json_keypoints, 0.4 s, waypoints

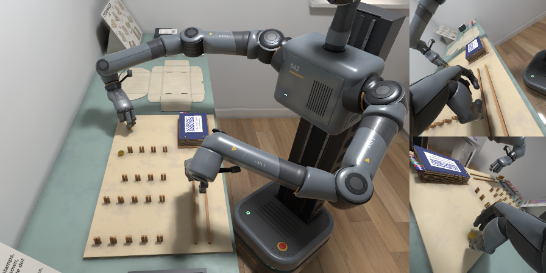R 564 -497 53, 0 1 -100, 6 100 1, 31, tips 16 23 124, 26 70 125, 6 71 125, -13 40 67. L 537 -36 79, -2 0 -100, 36 93 -1, 12, tips 17 -26 107, 26 -67 109, 6 -44 74, -13 -40 67. Base. Camera 924 459 814, -48 -59 -65, -80 60 3
{"right": {"points": [564.2, -497.5, 172.8, 562.8, -521.9, 52.6, 565.9, -471.3, 53.0], "thumb": [16.3, 23.1, 124.0], "index": [25.6, 70.3, 125.0], "middle": [5.6, 70.5, 124.8], "ring": [-13.1, 40.0, 66.6]}, "left": {"points": [539.8, -36.3, 199.1, 543.2, -21.3, 79.0, 531.5, -51.6, 79.3], "thumb": [16.7, -26.2, 107.3], "index": [25.8, -66.7, 108.8], "middle": [5.6, -43.6, 74.4], "ring": [-13.1, -40.2, 66.6]}, "base": [0.0, 0.0, 0.000]}

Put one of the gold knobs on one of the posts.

{"right": {"points": [565.2, -497.0, 164.4, 563.7, -521.9, 44.3, 566.5, -471.2, 44.5], "thumb": [16.4, 23.7, 124.0], "index": [25.6, 70.4, 125.0], "middle": [5.6, 70.6, 124.7], "ring": [-13.1, 40.0, 66.7]}, "left": {"points": [540.1, -36.4, 199.0, 543.4, -21.4, 78.8, 531.7, -51.7, 79.1], "thumb": [16.8, -25.6, 107.3], "index": [25.3, -66.8, 108.7], "middle": [5.6, -43.6, 74.5], "ring": [-13.2, -40.4, 66.3]}}
